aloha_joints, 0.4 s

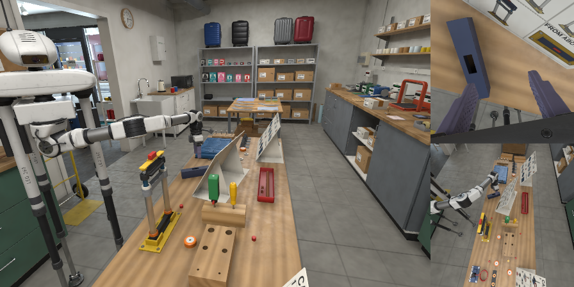R joints -54 100 -101 60 -76 86 35, 316 652 176, 1 -1 -100, 98 -22 1, 64. Torso joints 683. Base. Camera 1398 120 685, -80 48 -35, 53 85 -3
[-0.947, 1.748, -1.771, 1.045, -1.322, 1.504, 0.611, 0.58, 0.683, 0.000, 0.000, 0.000]

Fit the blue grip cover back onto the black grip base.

[-1.159, 1.618, -1.822, 0.759, -1.368, 1.446, 0.588, 0.58, 0.683, 0.000, 0.000, 0.000]
